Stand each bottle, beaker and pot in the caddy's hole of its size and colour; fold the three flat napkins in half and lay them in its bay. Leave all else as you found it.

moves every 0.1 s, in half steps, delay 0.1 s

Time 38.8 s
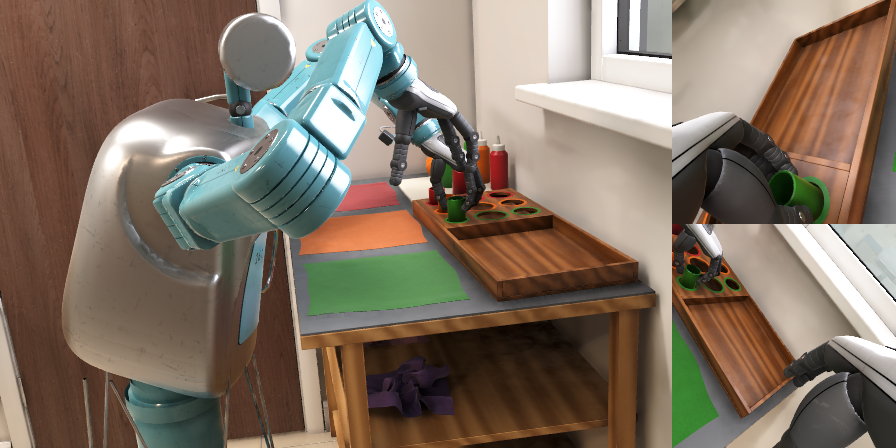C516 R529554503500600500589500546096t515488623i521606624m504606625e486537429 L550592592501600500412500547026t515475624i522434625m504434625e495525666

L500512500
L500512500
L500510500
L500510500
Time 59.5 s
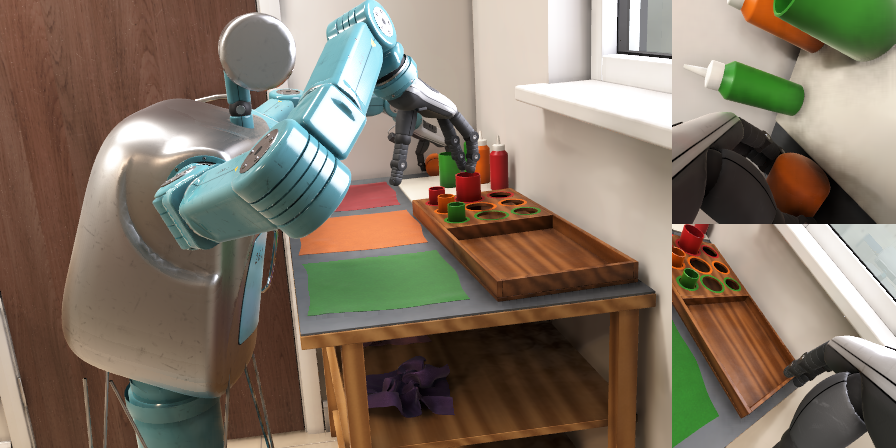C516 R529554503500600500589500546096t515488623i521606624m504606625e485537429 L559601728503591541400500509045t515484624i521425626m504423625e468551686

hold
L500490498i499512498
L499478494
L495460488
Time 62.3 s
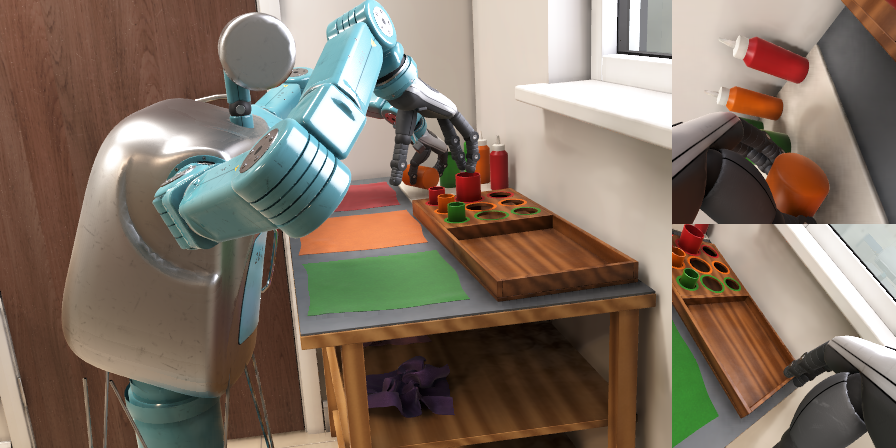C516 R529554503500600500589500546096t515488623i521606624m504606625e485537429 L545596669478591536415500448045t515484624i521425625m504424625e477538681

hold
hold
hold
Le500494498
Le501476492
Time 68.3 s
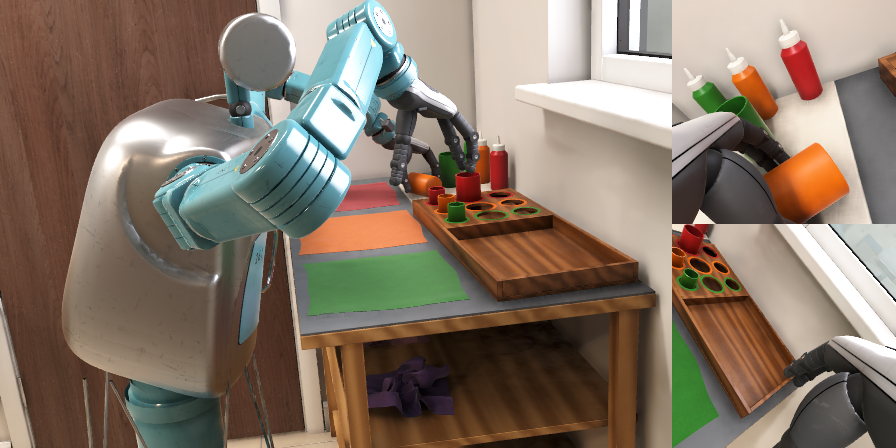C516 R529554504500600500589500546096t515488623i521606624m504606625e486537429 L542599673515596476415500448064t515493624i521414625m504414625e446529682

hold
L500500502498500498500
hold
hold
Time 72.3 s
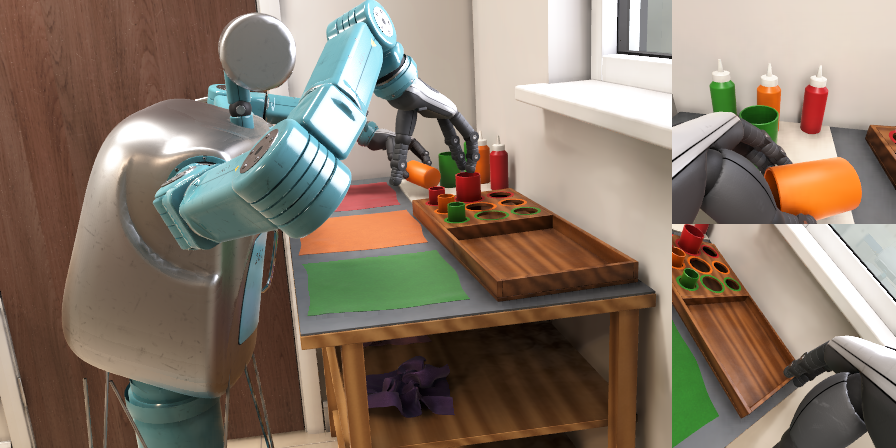C516 R529554503500600500589500546096t515488623i521606624m504606625e486537429 L540589676532574441412500453045t515483624i521423625m503424625e433542683

L506464475525518506500
L507468471525518506500
L507470469527518506500
L507472469527520506500
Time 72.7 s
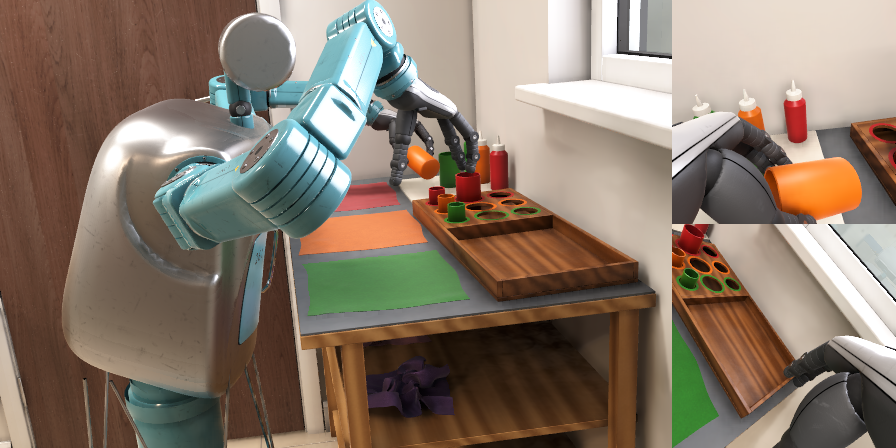C516 R529554503500600500589500546096t515488623i521606624m504606625e486537430 L541581671521585452406504465045t515483624i521423625m503424625e436539683

L507472469525520506500
L507472469524520504500
L505472469525520506500
L505472469527518506500
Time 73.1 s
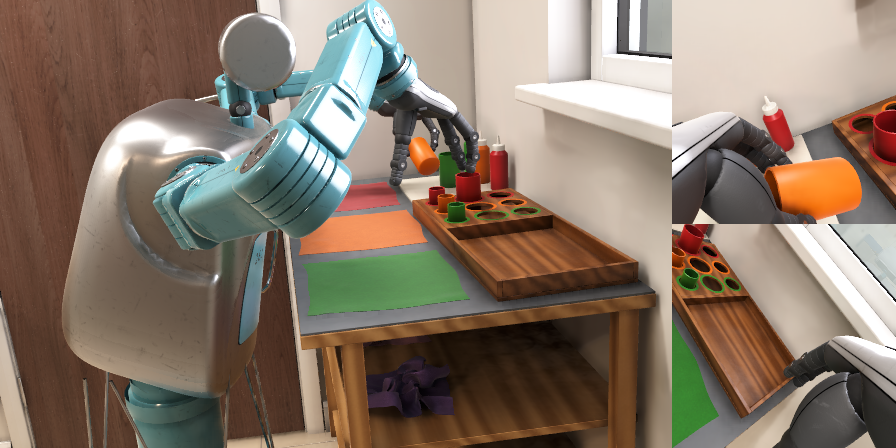C516 R529554504500600500589500546096t515488623i521606624m504606625e486537430 L542576665512594467402505480045t515483624i521423625m503424625e441539684

L505474469527518506500
L505474469525520506500
L507474469525520506500
L507474467527520506500
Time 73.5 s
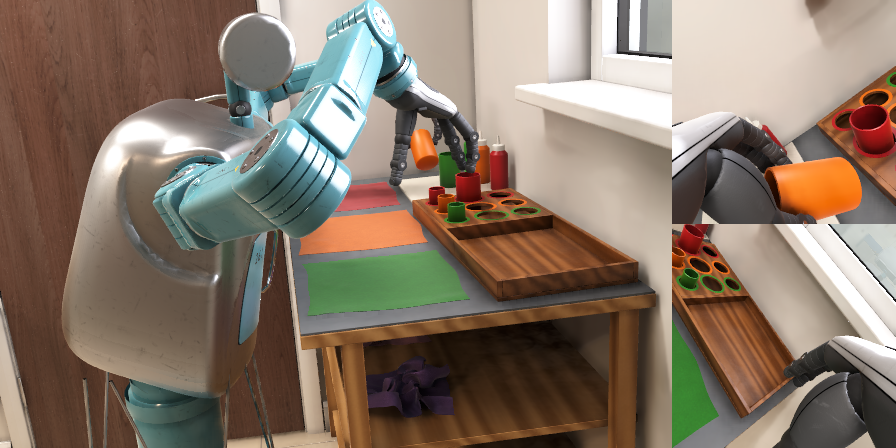C516 R529554503500600500589500546096t515488623i521606624m504606625e486537429 L543570659504599484400503495045t515483624i521423625m503424625e451542686

L507478467524518504500e601604509
L507484471520516500500e620624491
L513488463520516498500
L515490448524518496500
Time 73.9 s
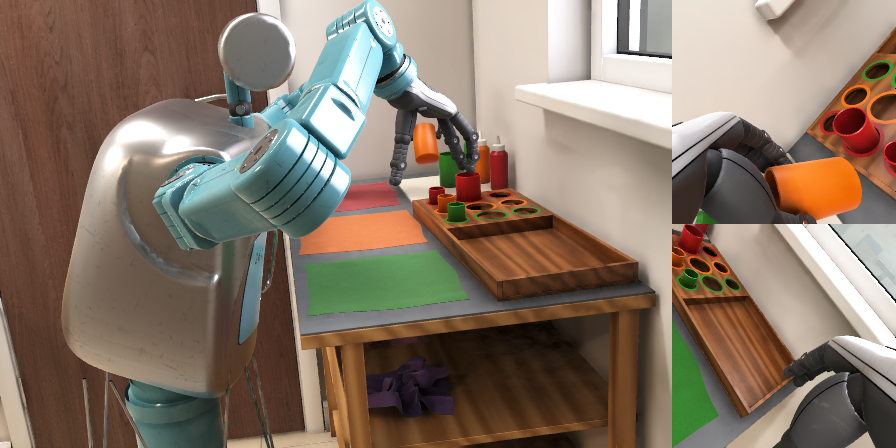C516 R529554504500600500589500546096t515488623i521606624m504606625e486537430 L544566653502600501400502508045t515483624i521423625m503424625e472563685

L519492440527520492500
L521496440525520490500e560502475
L521496440525520492500e552494477
L519496440525520492500e548486478
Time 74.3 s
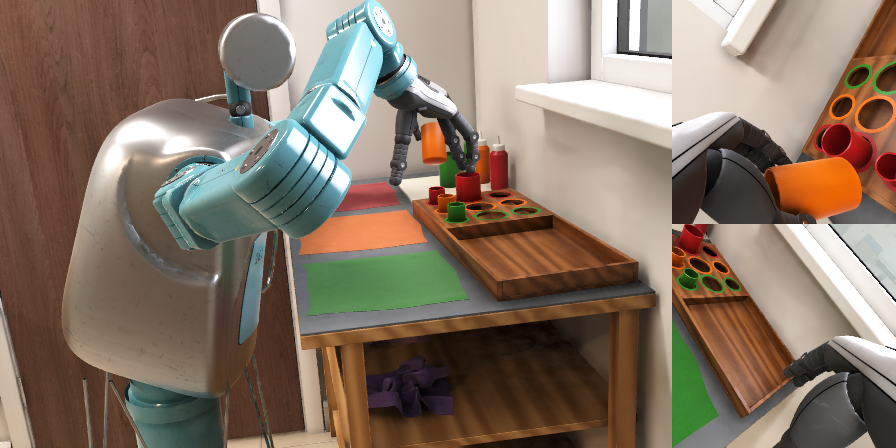C516 R529554504500600500589500546096t515488623i521606624m504606625e486537430 L549565642509598519403504522045t515483624i521423625m503424625e487565679

L519498442523520492500e546488476
L519498442523520490500e544490474
L521498442523520490500e544488472
L519498442523520492500e544486470
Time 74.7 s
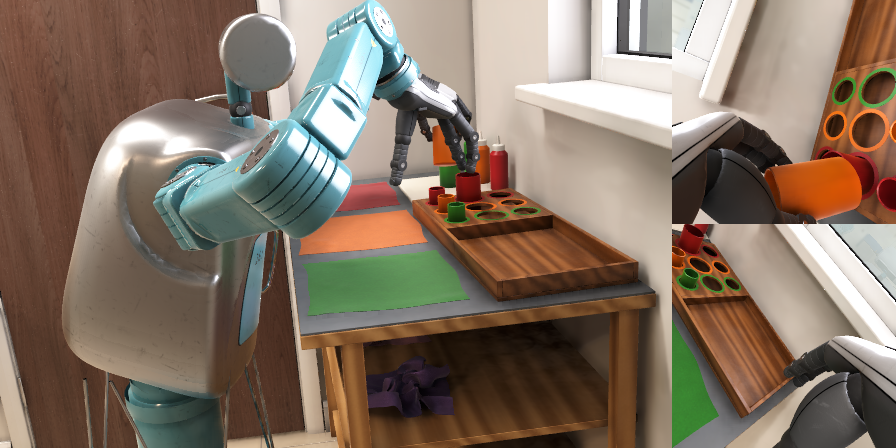C516 R529554504500600500589500546096t515488623i521606624m504606625e486537430 L553564630519592534407505537045t515483624i521423625m503424625e496562674

L519500442523520492500e540482470
L519498442523520490500e536478471
L519500446523520490500
L519506448523520492500
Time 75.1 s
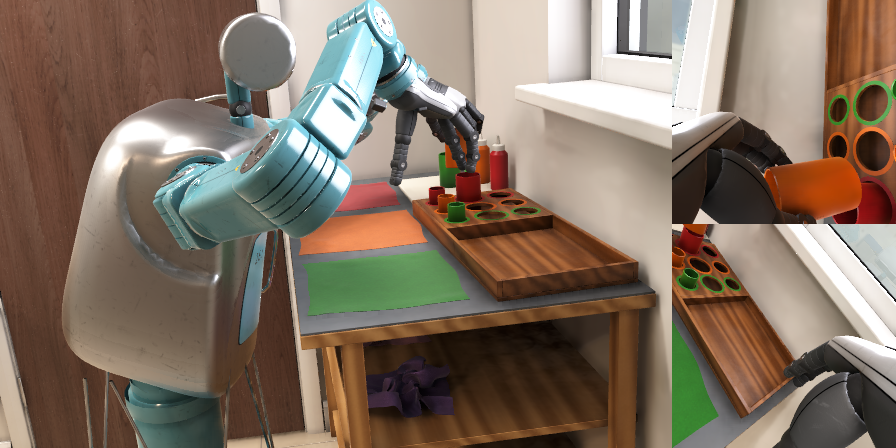C516 R529554504500600500589500546096t515488623i521606624m504606625e486537429 L558563618530583547414503550045t515483624i521423625m503424625e505558667

L520524458521518492500
L522546474515514491500
L519564488509510491500
L514572497506506495500t500479496i500514498m501507499
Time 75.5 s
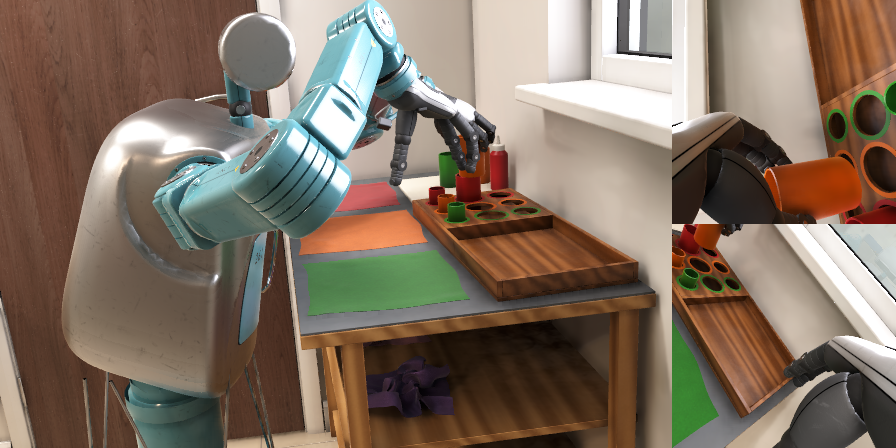C516 R529554503500600500589500546096t515488623i521606624m504606625e486537429 L563570611541574553420500560045t515483624i521423625m503424625e507563664

L506562497504504498500
L502542500
L500522500
hold
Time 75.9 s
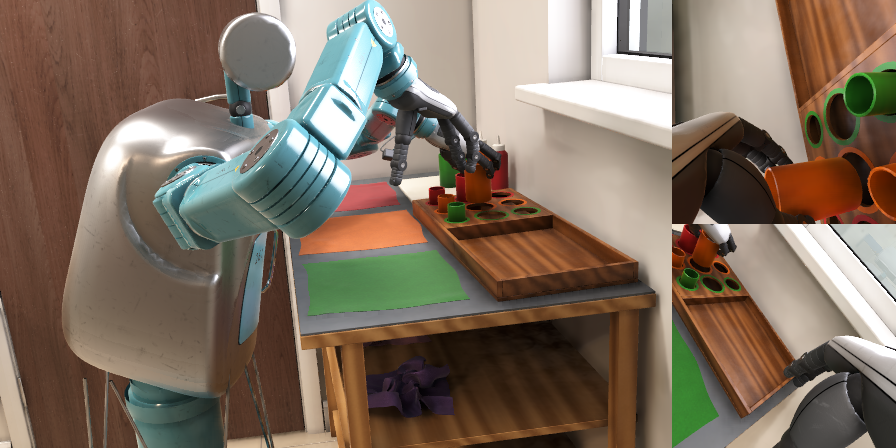C516 R529554504500600500589500546096t515488623i521606624m504606625e485537429 L564581611543572554422500562045t514483624i521423625m504423625e505568666

hold
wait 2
L502500500498500500500
L502502502496500502500
L502504502494500503500t503479496m500508498
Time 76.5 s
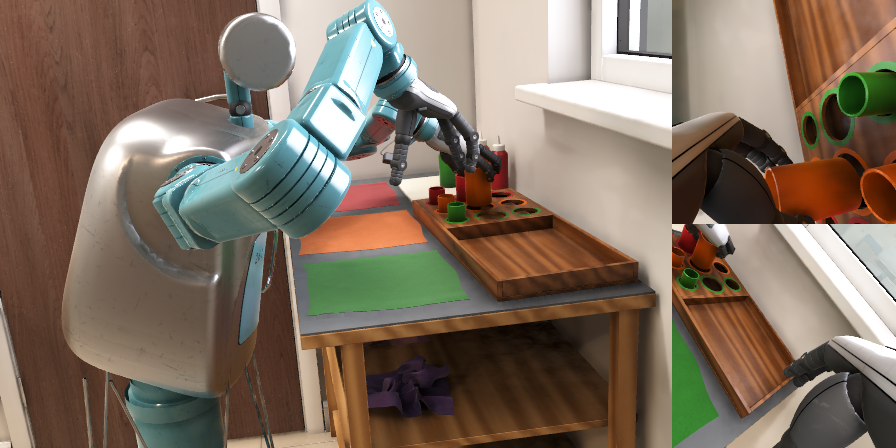C516 R529554503500600500589500546096t515488623i521606624m504606625e485537429 L564582611543573553422501562045t514483624i521423625m504423625e505568666

L502504502494500503500
L502504502
L502504502498500500500
L500504500
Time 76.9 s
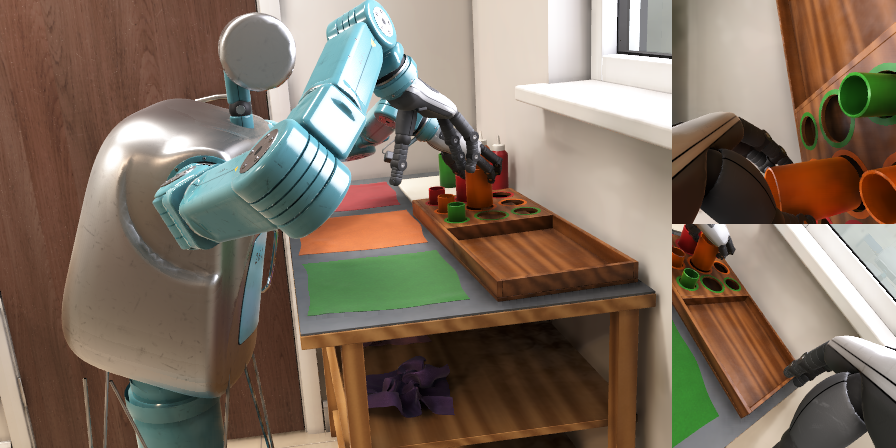C516 R529554503500600500589500546096t515488623i521606624m504606625e485537429 L565583611542575551422501562045t515483624i521423625m504424625e504568667

L500506500
L500508500
L500510500
L500512500
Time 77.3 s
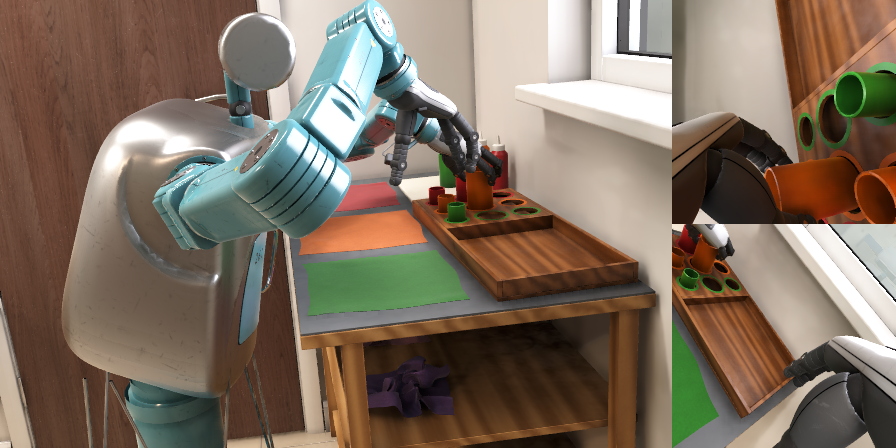C516 R529554503500600500589500546096t515488623i521606624m504606625e485537429 L565584611542575551422502562045t515483624i521423625m504424625e504569667

L500512500
L500512500
L500512500
L500512500
